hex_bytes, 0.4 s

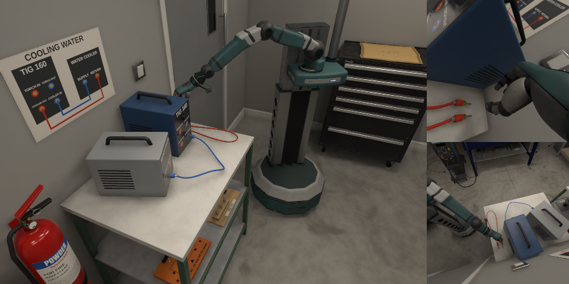R -212 721 1347, -38 92 8, -82 -30 -48, 20, tips 15 22 124, 15 71 125, 6 43 74. Base. Camera 1725, -2 59 81, 100 3 0

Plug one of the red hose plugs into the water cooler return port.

87D7DA9907965DA52CCB4800800800800800800800800800800800800
